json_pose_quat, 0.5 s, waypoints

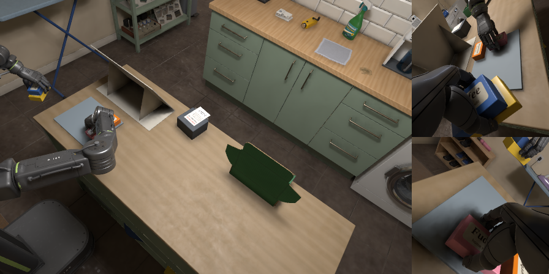R 515 -59 870, 0 0 -100, -4 100 0, 57, tips 13 8 105, 18 87 105, 4 69 105, -11 68 102, -23 71 92. L 461 231 976, 0 0 -100, -58 82 0, 50, tips 12 -7 105, 18 -70 105, 3 -71 106, -10 -71 102, -23 -66 92. Base. Camera 168 -845 1918, 52 28 -81, 60 -79 12
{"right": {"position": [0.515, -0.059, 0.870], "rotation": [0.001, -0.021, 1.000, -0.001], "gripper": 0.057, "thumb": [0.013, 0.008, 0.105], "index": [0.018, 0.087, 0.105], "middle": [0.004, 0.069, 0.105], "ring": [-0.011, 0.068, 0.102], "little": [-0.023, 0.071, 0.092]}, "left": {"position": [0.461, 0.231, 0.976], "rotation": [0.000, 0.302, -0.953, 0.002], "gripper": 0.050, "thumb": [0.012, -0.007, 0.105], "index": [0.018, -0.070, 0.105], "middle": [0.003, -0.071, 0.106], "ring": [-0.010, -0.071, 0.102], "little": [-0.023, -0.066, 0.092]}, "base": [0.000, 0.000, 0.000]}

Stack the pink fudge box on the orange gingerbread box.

{"right": {"position": [0.517, -0.058, 0.892], "rotation": [0.000, -0.027, 1.000, 0.003], "gripper": 0.032, "thumb": [0.014, 0.027, 0.102], "index": [0.018, 0.076, 0.107], "middle": [0.004, 0.062, 0.104], "ring": [-0.010, 0.071, 0.102], "little": [-0.023, 0.074, 0.092]}, "left": {"position": [0.461, 0.230, 0.977], "gripper": 0.035, "thumb": [0.012, -0.026, 0.103], "index": [0.017, -0.059, 0.104], "middle": [0.003, -0.065, 0.105], "ring": [-0.011, -0.068, 0.102]}}
